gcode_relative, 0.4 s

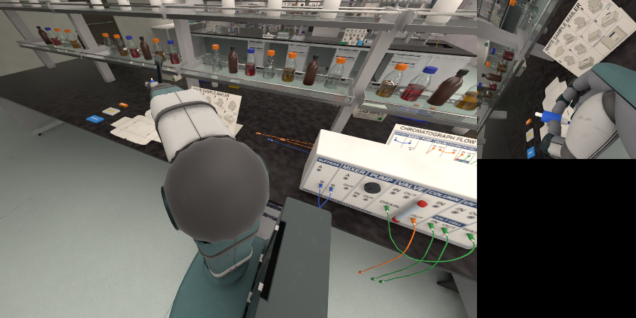R 504 -315 1332, 99 -11 5, -6 -82 -56, 2, tips 17 35 106, 20 57 108, 7 46 62. Base. Head -66 46. Camera -27 99 1559, 29 -64 -72, -91 -41 0

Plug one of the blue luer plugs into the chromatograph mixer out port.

G91 G1 X0.0 Y0.0 Z0.0 A0.0 B0.0 C0.0 S0.3
